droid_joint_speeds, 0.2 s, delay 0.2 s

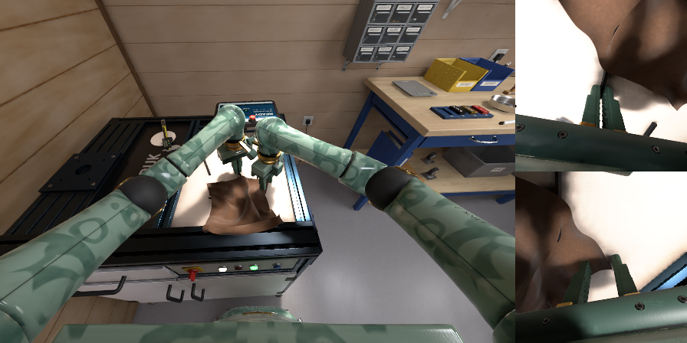R joints 69 10 -71 77 103 -118 47, 502 -29 913, -2 2 -100, 80 -60 -3, 31. L joints 64 4 -49 62 88 -129 -63, 565 75 914, 0 1 -100, -51 86 1, 5. Torso joints 354. Base. Head 0 49. Camera 139 0 1388, 66 0 -75, 0 -100 0

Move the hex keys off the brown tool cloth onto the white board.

[0.00, 0.01, -0.01, 0.05, 0.01, 0.00, 0.05, 0.82, 0.00, 0.00, 0.00, 0.00, 0.00, 0.00, 0.00, 0.99, 0.000, 0.000, 0.000, 0.00, 0.00, 0.00]
